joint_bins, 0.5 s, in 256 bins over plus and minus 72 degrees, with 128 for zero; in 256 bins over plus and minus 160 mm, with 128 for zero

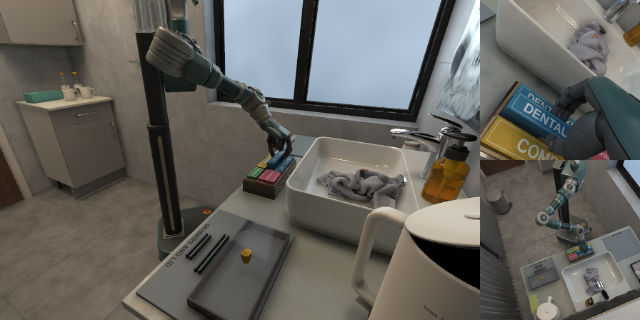R joints 74 106 -106 127 30 -58 91, 335 -476 88, 0 -4 -100, 71 -70 3, 23, tips 15 27 124, 24 65 125, 7 65 126, -10 38 59, -21 40 53. Torso joints 717. Base. Camera -28 -1190 426, 26 87 -42, 96 -28 0

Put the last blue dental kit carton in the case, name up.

127 126 126 126 125 129 131 24 128 128 128 128 128 128 128 128 128 128 128 128 128 128 128 128 128 128 128
